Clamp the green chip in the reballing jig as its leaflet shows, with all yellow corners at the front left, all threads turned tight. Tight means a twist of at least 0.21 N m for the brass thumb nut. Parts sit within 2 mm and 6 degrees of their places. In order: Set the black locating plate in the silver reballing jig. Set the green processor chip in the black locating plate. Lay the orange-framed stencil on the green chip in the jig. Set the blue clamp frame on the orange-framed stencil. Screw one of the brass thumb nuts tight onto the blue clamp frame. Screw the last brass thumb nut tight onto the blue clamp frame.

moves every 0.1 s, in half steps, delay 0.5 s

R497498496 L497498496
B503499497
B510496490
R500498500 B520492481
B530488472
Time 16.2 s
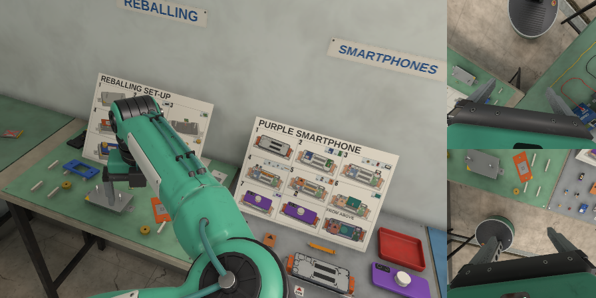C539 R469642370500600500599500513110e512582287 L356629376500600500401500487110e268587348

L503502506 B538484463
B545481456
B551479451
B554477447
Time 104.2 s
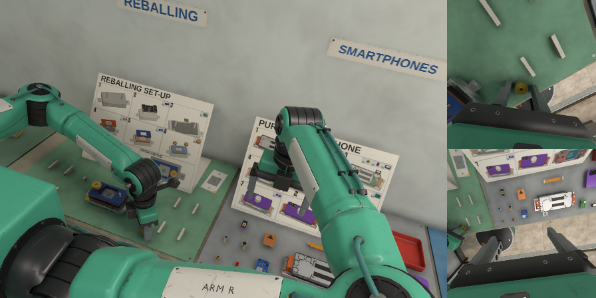C539 R544641375500600499594500467110e545582282 L465701395500600500542500409044e386632443

hold
hold
hold
hold
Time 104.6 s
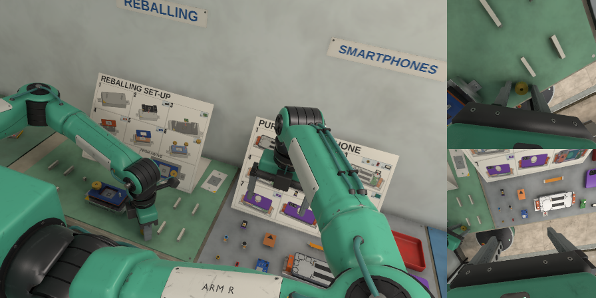C539 R544641375500600499594500467110e545582282 L465701395501600500542499409044e386632443

hold
L498484498
L498468498500498500500
L494452501500492500500
L489446506500482500500
L480458517500458500500
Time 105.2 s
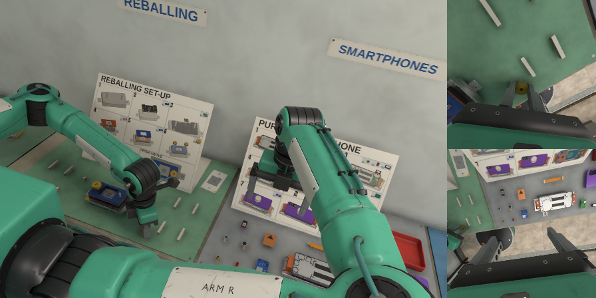C539 R544641375500600499594500467110e545582282 L465701395501600500542499409027e386632443

L472474527500434500500
L463482536500414500500
L458484541500400500500
L456484543500396500500
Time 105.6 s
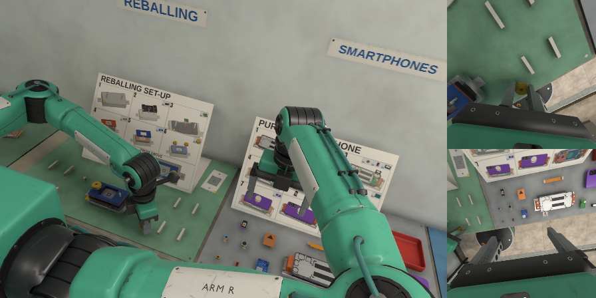C539 R544642375500600499594500467110e545582282 L465695395501600500545499411027e385629443

L456484543500396502500
L456484541500396502500
L458484541500396500500
L460486541500400500500
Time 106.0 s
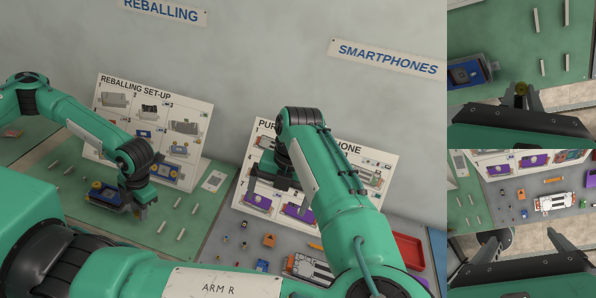C539 R544641375500600499594500467110e545582282 L460689401501600500580499440027e378626447

L463490536500412500500
L473500524502438500500
L484508515500462500500
L491508505500482502500
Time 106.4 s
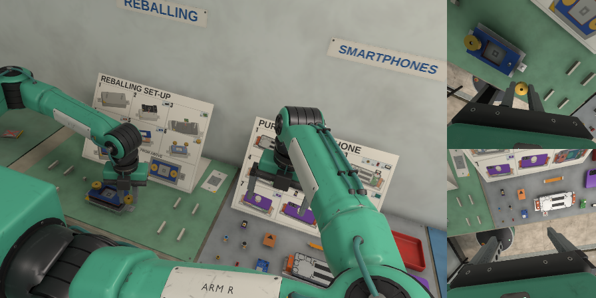C539 R544641375500600499594500467110e545583281 L450686410500600500599500514027e366625451

hold
hold
hold
L498498498500500498500
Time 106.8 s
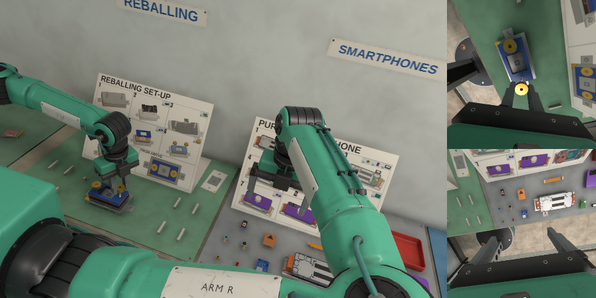C539 R544641375500600499594500467110e545583281 L443684418501600500571499570027e356624453

L498502498
L498504498
L498504500
L498504500
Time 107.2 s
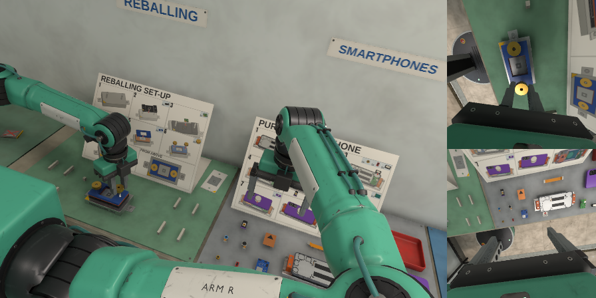C539 R544642375500600499594500467110e545583281 L442685419500600500565500576027e356625453

L498506498
L498506498
L498506498
L498504498
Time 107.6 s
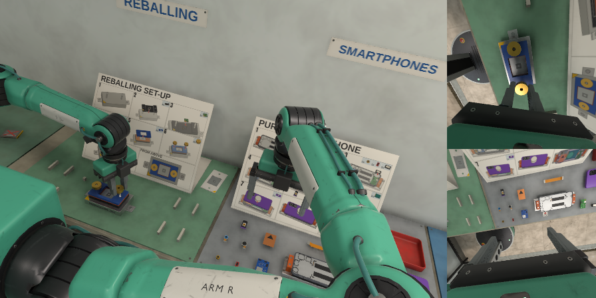C539 R544641375500600499594500467110e545583281 L442686419500600500565500576027e355625453

L498506498
L498504498
L498504498
L498504498
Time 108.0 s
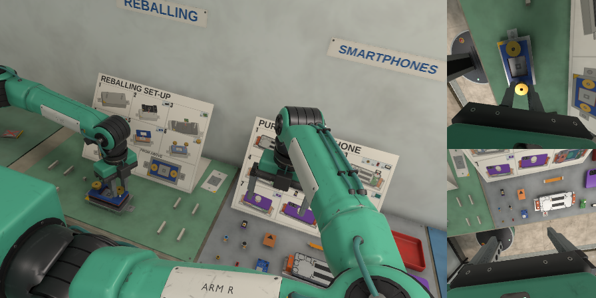C539 R544641375500600499594500467110e545583281 L442688419500600500565500576027e355626453

L498506500
hold
L498498498
hold
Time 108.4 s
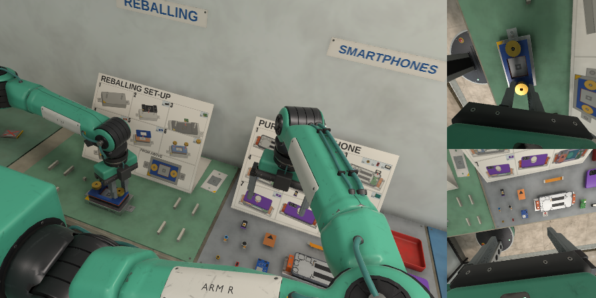C539 R544641375500600499594500467110e545583281 L442689419500600500565500576027e355627453

hold
hold
hold
hold
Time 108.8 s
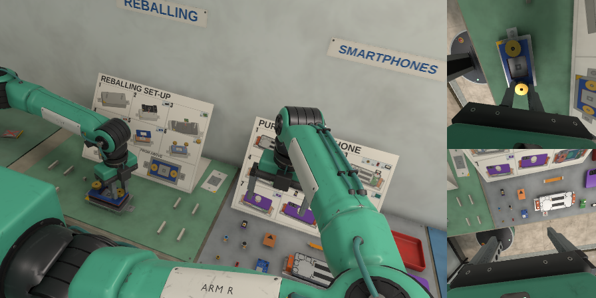C539 R544641375500600500594500467110e545582281 L442690419500600500565500576027e355628453

L498498500500548500500
L498498500500598500500
L498498500500618500500
L498498500500618502500
L498498500500618500500
L500498500500618500500
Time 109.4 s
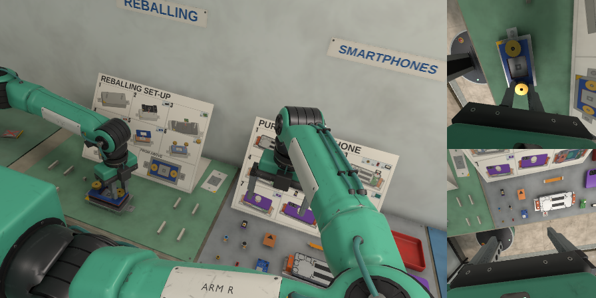C539 R544641375500600499594500467110e545583281 L442690419500600500565500576027e355628453

L500498500500618500500e506490499
L500498498500616500500
L500498498500618500500
L500498498500618500500
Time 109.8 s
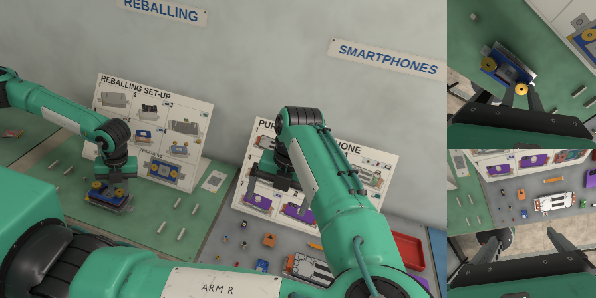C539 R544641375500600499594500467110e545583281 L442690419500600500599500516027e356627453

L500498498500618500500
L500498498500618500500
L500498498500620500500e504490501
L497498496500618500500
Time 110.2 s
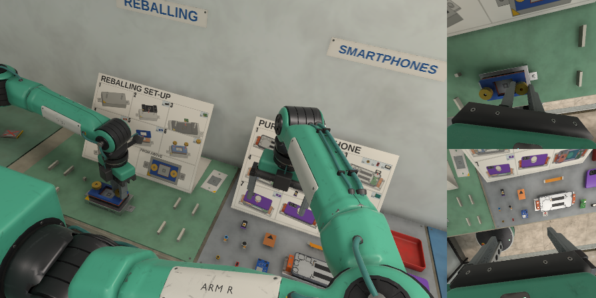C539 R544641375500600499594500467110e545582281 L442690419500600500575500434027e356625453

L497498496500618500500
L497498496498618502500
L497498496498620502500
L497498496500618500500
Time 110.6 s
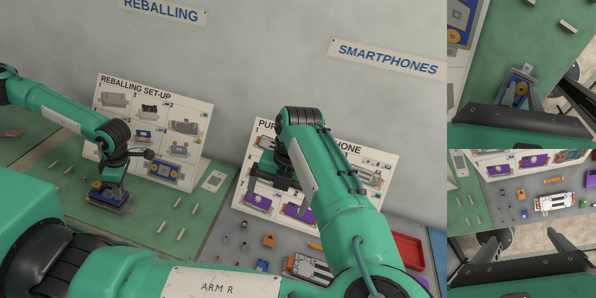C539 R544641375500600499594500467110e545583281 L442690419500600500485500401027e356624453

L497498496500618500500
L495498497498616502500e502494500
L496498499498620502500
L496498499500620502500
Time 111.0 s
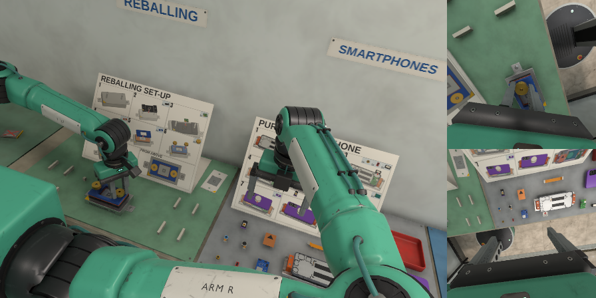C539 R544641375500600499594500467110e545583281 L442690419500600500414500450027e356623453

L496498499500618500500
L496498499500618502500e504494499
L496498499500616502500
L496500499500600500510
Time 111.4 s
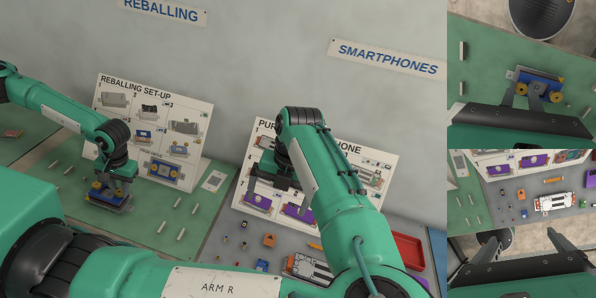C539 R544642375500600499594500467110e545583281 L442690419500600500406500534027e356622453

L496500499500520500509
L498498498500430502500
L500498498500390500500e506498499
L500498498500382500500
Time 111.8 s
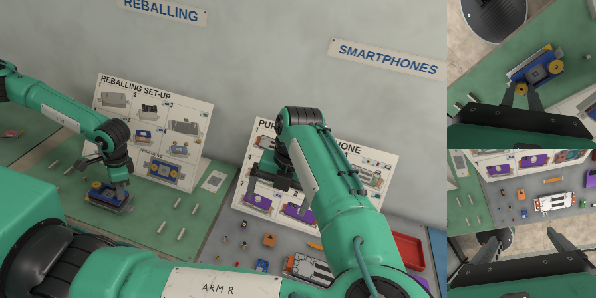C539 R544641375500600499594500467110e545583281 L442690419500600500469500595027e356622453

L498498498500382500500
L498500498502382500500
L498498498502380500500
L498498498500382498500
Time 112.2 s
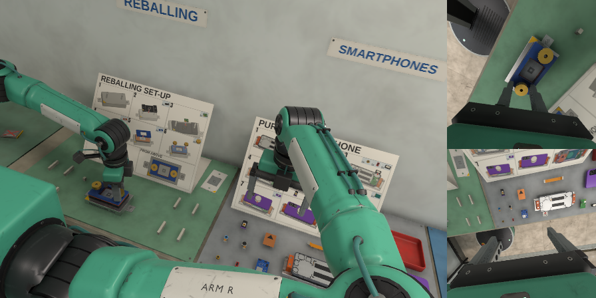C539 R544641375500600499594500467110e545583281 L442690419500600500485500599036e356622453

L498498498500382498500
Re499500504 L498500500502382500500e502500500
L498498500502380500500
L500498498500382500500
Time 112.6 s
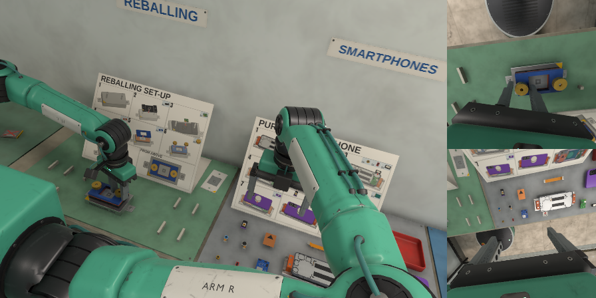C539 R544642375500600499594500467110e546582281 L442690419500600500414500551036e356622453

L498498498500382498500
L498500500502382498500
L498498500502382500500
L498498498500382500500e504498499
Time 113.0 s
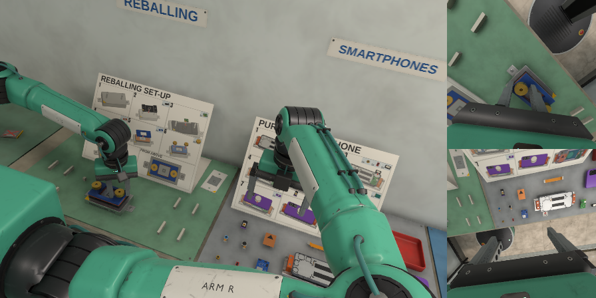C539 R544642375500600499594500467110e545582281 L442690419500600500407500464036e356623453

L498498498500382500500
L498498500502382500500
L496498499502382500500
L496498499502380500500
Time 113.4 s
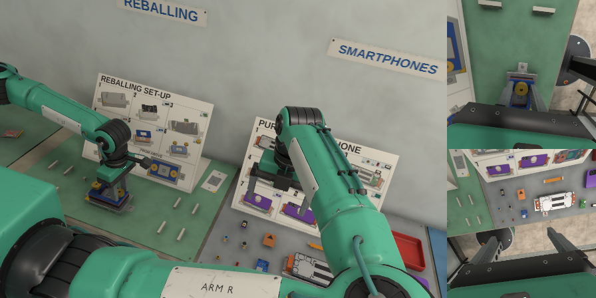C539 R544641375500600499594500467110e545582281 L443690419500600500469500405036e356624453

L498498498500380498500
L498498498500384498500
L498500498500382500500
L498500498500382500500
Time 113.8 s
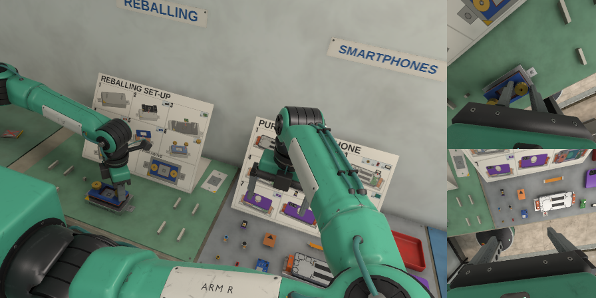C539 R544641375500600499594500467110e545582281 L443690419500600500554500416036e356624453

L498498498502382500500
L498498500502390500500
L498498498500430500500
hold
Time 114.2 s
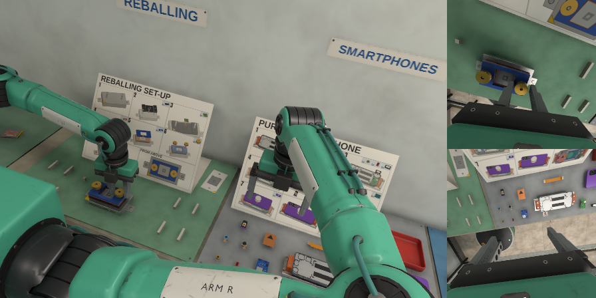C539 R544641375500600499594500467110e545582281 L442690419500600500599500490036e356626453

hold
hold
L498498498500550500481e506488499
L498498498500600500500
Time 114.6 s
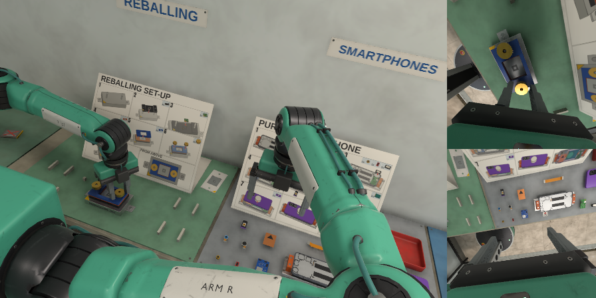C539 R544641375500600499594500467110e545582281 L443690419500600500572500569036e356628453

L498498500500616500500
L498498498500618500500
L498498500500618500500
L498498500500618500500
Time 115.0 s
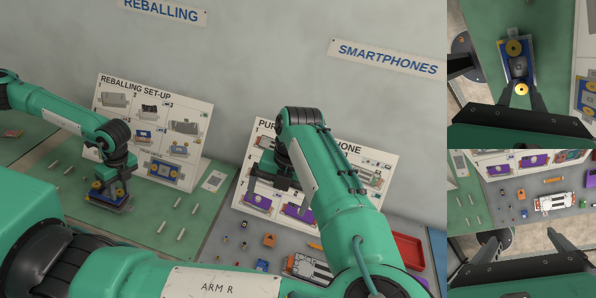C539 R544641375500600499594500467110e545582281 L442690419500600500564500577036e356629453

L498498500500618500500
L498498500500618500500
L498498498500618500500
L500498498500620500500e506488499
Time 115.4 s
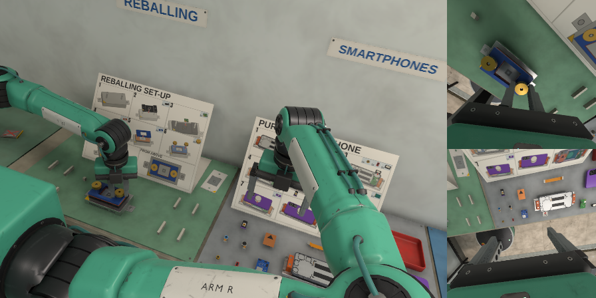C539 R544641375500600499594500467110e545582281 L442690419500600500600500506027e356626453

L500498498500618502500
L500498498500618500500
L500498498498618500500
L500498498498620500500
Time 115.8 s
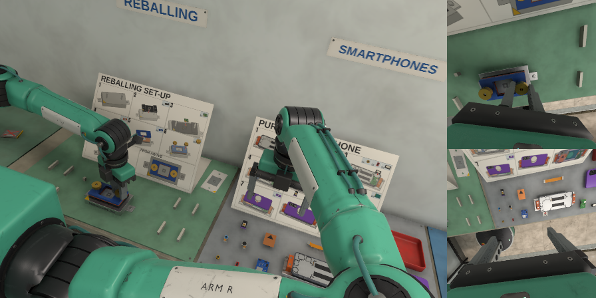C539 R544641375500600499594500467110e545582281 L442690419500600500576500435027e356626453

L500498498498618500500
L500498498498618500500
L500498498498620500500e500494500
L500498498498618500500
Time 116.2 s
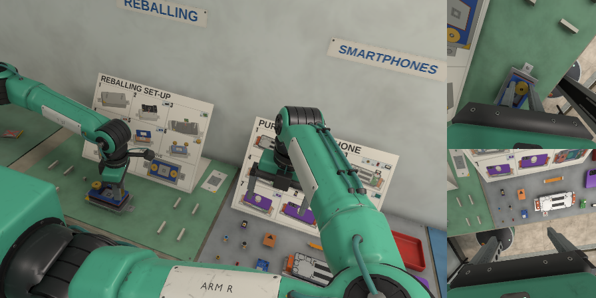C539 R544641375500600499594500467110e545582281 L442690419500600500486500401027e356624453

L498498498498618500500
L498498498500618500500
L498498498500618500500
L498498498498618500500
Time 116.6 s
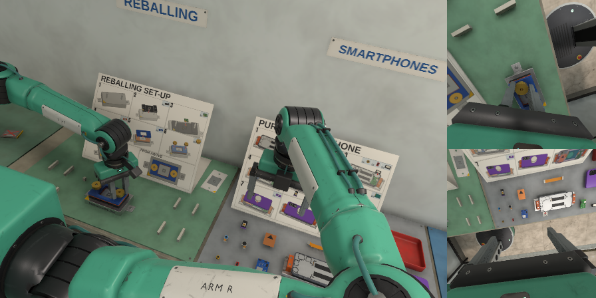C539 R544641375500600499594500467110e545582281 L442690419500600500420500440027e356623453

L498498498500618500500e502492500
L498498498500620500500
L498498498500618500500
L498498498500600500510
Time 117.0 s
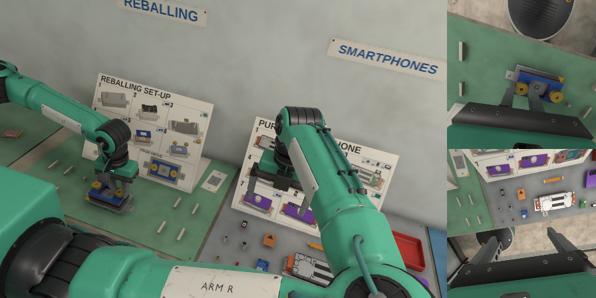C539 R544642375500600499594500467110e545582281 L442690419500600500406500535027e356622453

L498498498500520500508
L498498498500432500500
L498498498500390500500
L498500498500382500500
